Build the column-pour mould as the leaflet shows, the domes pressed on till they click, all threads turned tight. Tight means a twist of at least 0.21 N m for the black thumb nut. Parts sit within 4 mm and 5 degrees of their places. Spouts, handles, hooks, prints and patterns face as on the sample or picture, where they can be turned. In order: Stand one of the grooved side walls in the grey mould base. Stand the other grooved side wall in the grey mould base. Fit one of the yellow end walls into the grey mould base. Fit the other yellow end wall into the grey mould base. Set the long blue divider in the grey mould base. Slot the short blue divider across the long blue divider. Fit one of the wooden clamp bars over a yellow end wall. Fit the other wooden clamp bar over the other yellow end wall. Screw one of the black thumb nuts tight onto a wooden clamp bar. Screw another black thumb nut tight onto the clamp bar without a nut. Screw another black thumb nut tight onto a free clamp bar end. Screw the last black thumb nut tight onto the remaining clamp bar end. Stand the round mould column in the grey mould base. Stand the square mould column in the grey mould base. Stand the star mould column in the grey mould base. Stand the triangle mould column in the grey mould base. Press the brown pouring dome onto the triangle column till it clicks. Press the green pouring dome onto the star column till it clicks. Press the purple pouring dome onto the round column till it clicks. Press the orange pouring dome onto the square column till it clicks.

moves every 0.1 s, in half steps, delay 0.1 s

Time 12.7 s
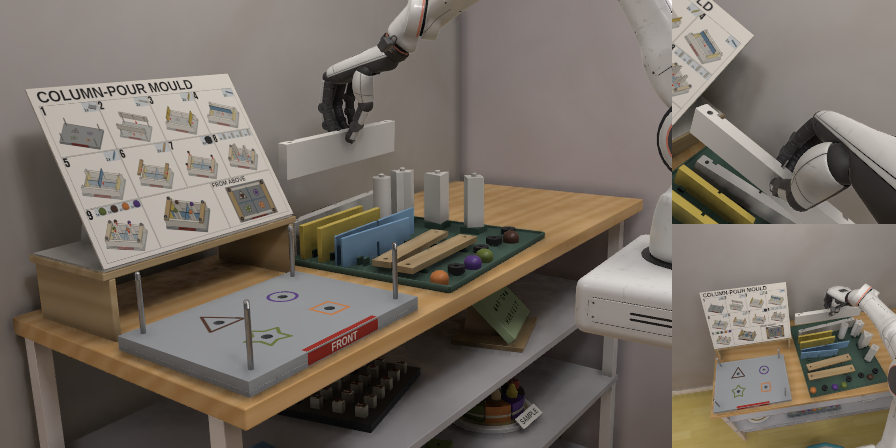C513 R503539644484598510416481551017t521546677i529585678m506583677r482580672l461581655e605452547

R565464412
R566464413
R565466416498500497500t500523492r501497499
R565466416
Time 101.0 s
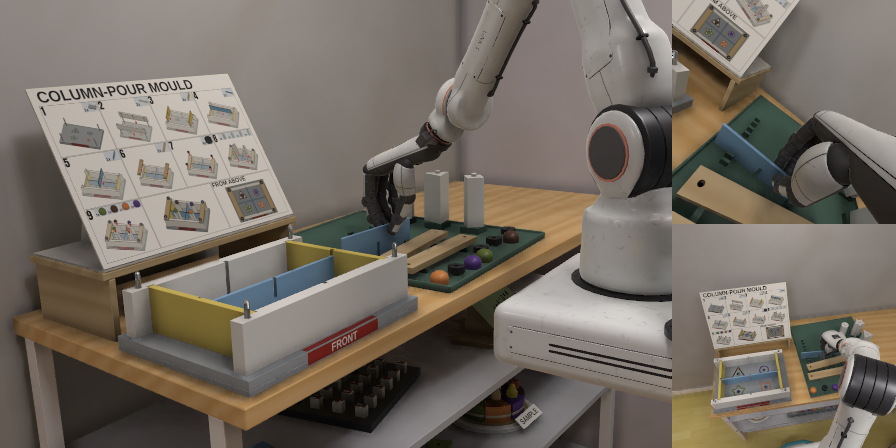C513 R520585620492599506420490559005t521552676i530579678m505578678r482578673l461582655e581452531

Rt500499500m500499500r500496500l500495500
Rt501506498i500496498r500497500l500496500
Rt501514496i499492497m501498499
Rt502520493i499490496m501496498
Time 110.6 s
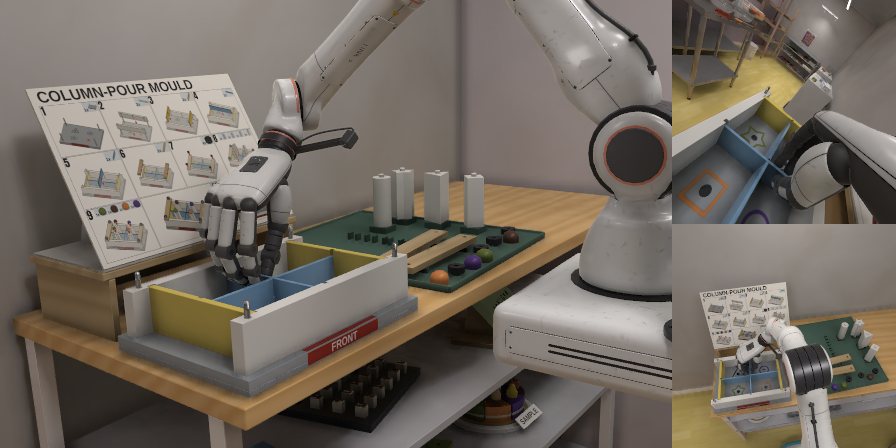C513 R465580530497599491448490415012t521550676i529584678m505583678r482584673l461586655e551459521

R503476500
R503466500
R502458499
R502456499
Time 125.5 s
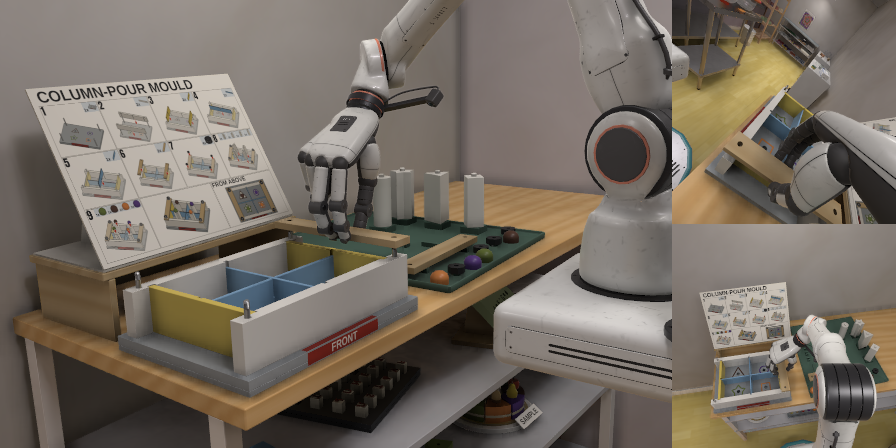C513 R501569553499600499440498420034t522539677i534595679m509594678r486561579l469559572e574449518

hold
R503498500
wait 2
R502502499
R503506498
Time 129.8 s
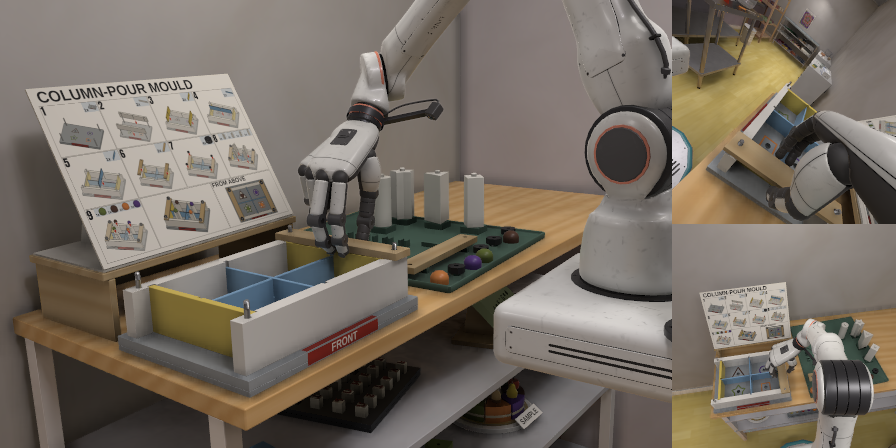C513 R501574552499600499440498420047t521532677i534601679m509601678r486558587l469556579e572450519

R503488500r500500503l501500502
R504480502r500500503l501500502
R505474504500504500500l501500502
R510472510500510500500r500500503l500500503
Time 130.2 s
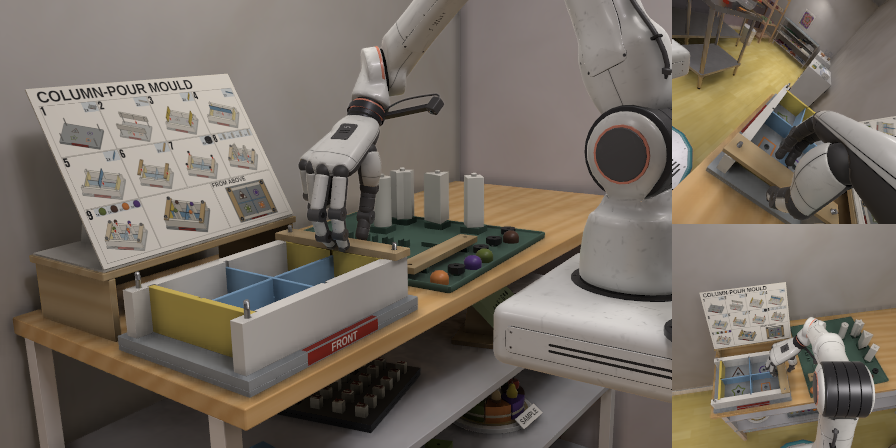C513 R501570553499600499439498421047t521532677i534601679m509601678r486558590l470556582e574449518

R517472517500514500500r500500503
R523478523500520500500
R528484529500526500500r500499502l501500501
R533494536500530500500
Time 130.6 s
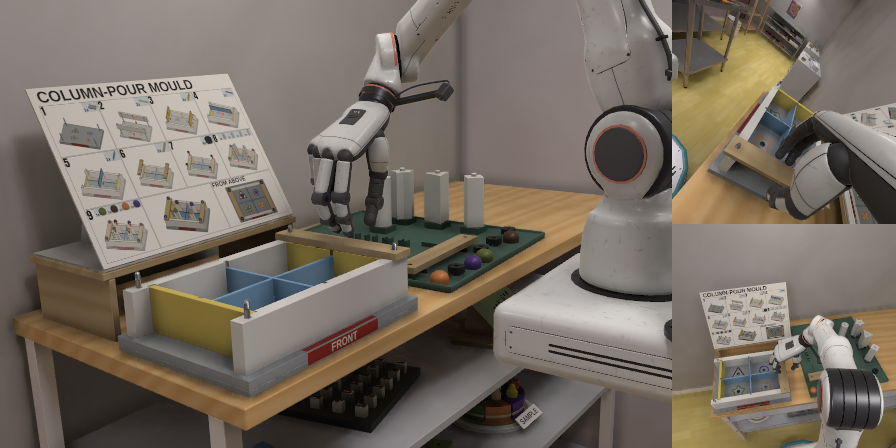C513 R505565558499600499428498431047t521532677i534601679m509601678r486558593l469556584e579447515

R536502541502534499500
R538510544502538499500
R540514545502538499500
R541516544502536499500
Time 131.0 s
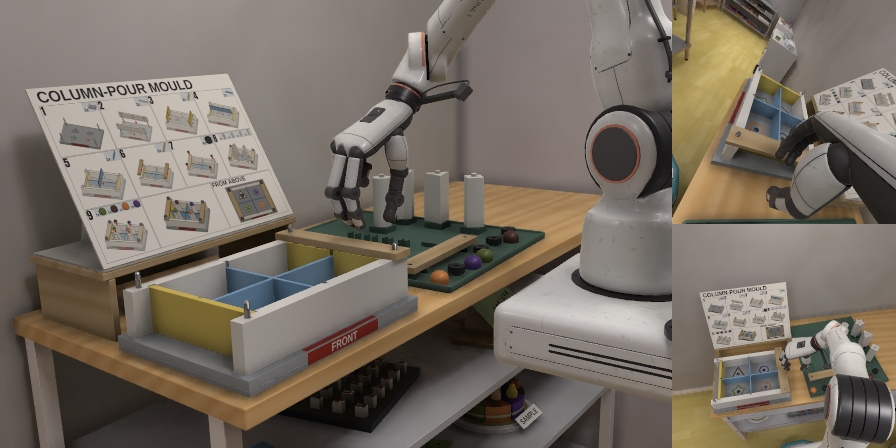C513 R513567567499600499412499453047t521532677i534601679m509601678r486557594l470556585e583446514

R540518543502536499500
R538518544503538500500
R538518544502538499500
R540518543502538499500
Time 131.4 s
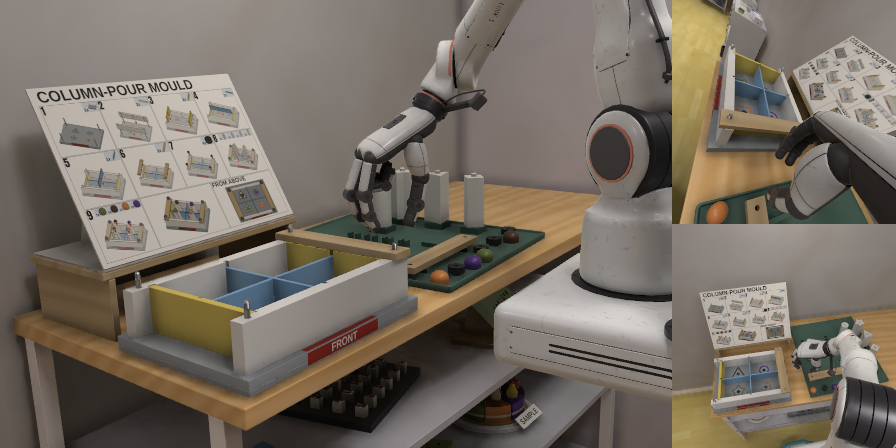C513 R521571577499600499402499479047t521532677i534601679m509601678r486557594l470556585e586445514

R541518544502538499500
R538518544502536499500
R538518544502536499500
R538518544503536498500
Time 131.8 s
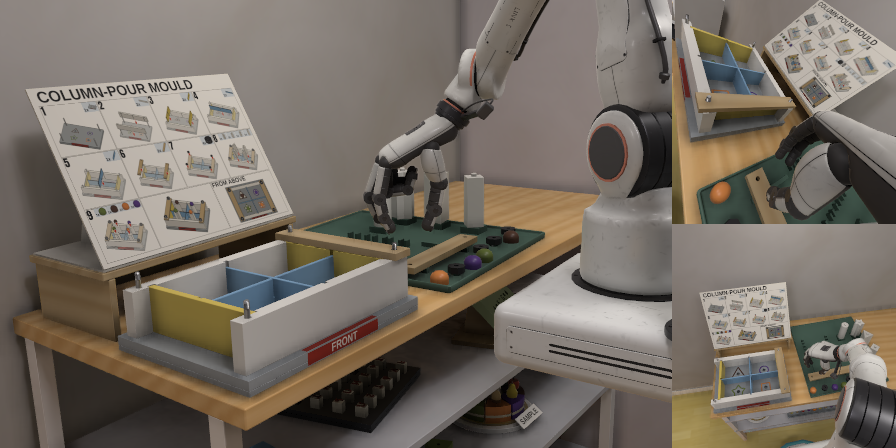C513 R530576587499600499400499508047t521532677i534601679m509601678r486557594l470556585e588445515

R538518544504538499500
R537518542503538500500
R538518544502536499500
R537518542502536499500
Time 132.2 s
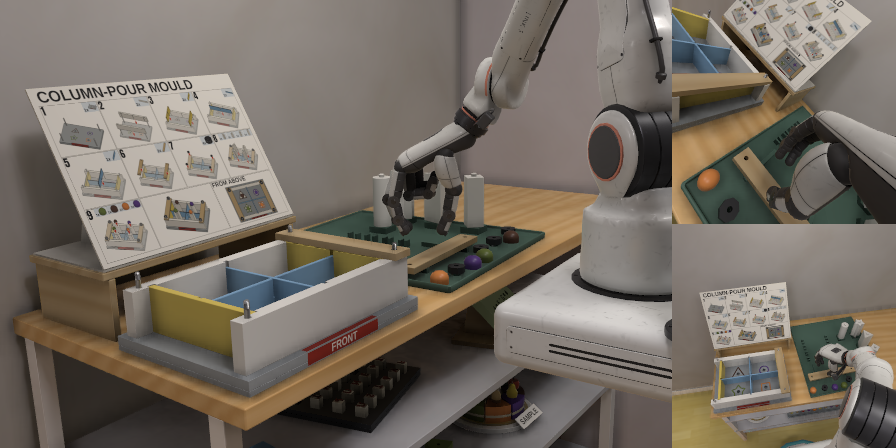C513 R538580596499600499406499535047t521532677i534601679m509601678r486557594l470556585e590446517

R532516538502532499500
R528514532502528499500
R521510527503522498500
R517508520503516498500
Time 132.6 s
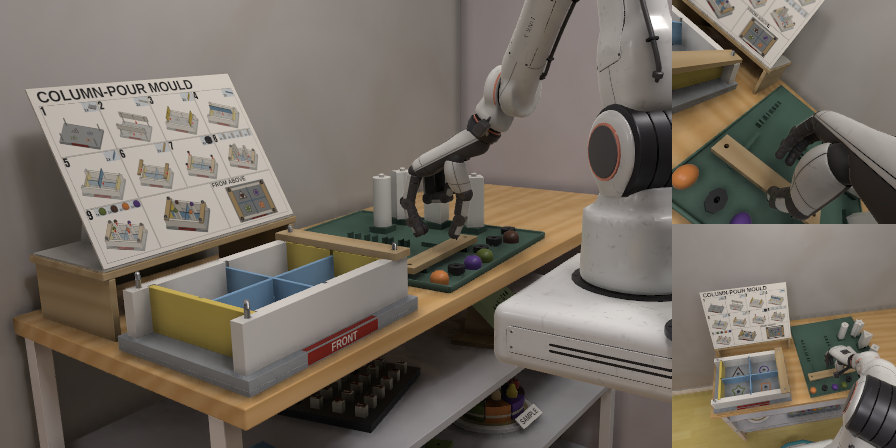C513 R544583604499600499416500555047t521532677i534601679m509601678r486557594l470556585e590446519

R511504512502510499500
R506502505502506499500
hold
hold
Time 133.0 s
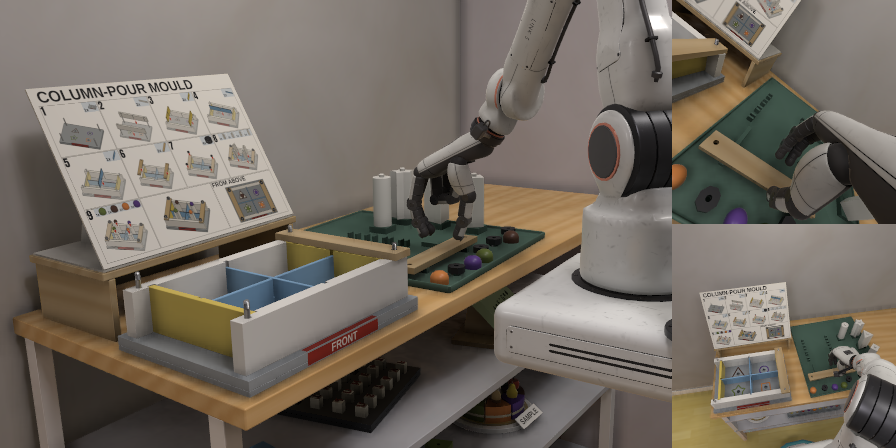C513 R546584606500600500419500559047t521532677i534601679m509601678r486557594l470556585e590446519

R500498500500500500500
hold
hold
R500506497
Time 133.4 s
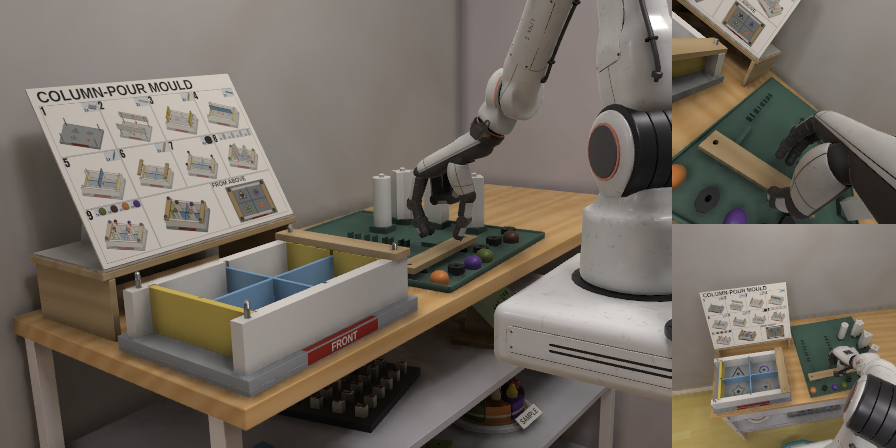C513 R546584606500600500419500559047t521532677i534601679m509601678r486557594l470556585e590446519

R500512497
R500522497
R502524499
R502524499
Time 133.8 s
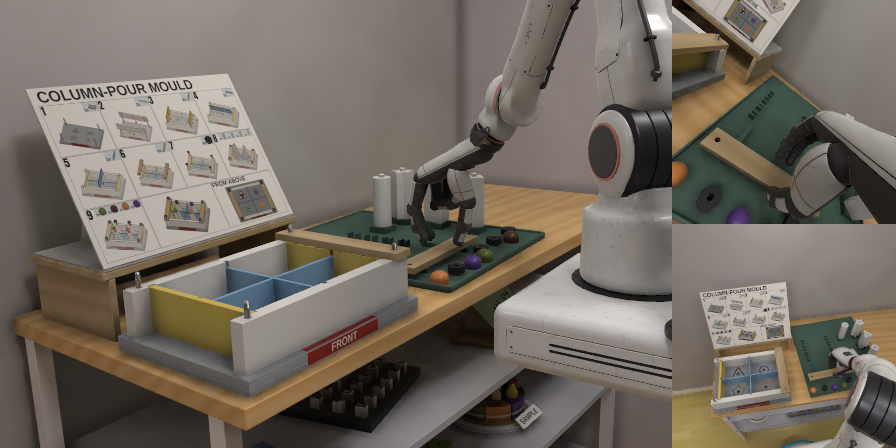C513 R546588606500600500419500559047t521532677i534601679m509601678r486557594l470556585e590448522

R502522499
R502518499
R502512499
hold
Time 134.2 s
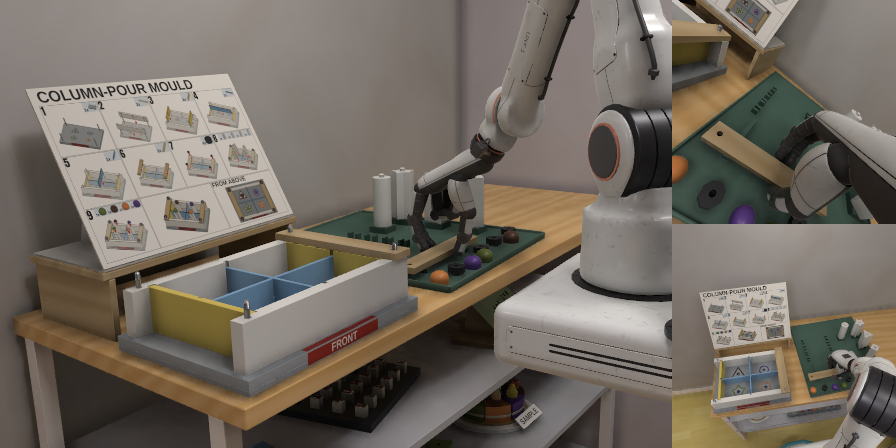C513 R546593606500600500419500559047t521532677i534601679m509601678r486557594l470556585e589449526

hold
R499498498
R499500498500498500500
hold
R502498499
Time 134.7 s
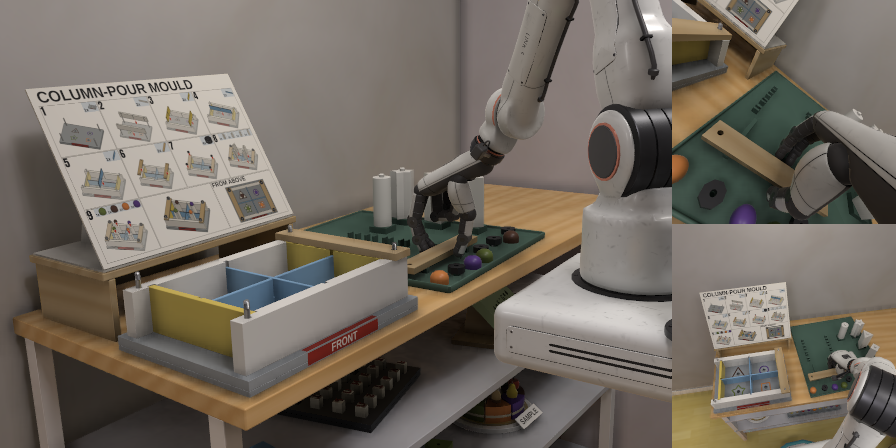C513 R546593606500600500419500558047t521532677i534601679m509601678r486557594l470556585e589449526

Rt500504500i500495500m500496500
Rt500506500i500493500m500494500
Rt500506500i500493500m500494500
Rt500506499i500493499m500494499
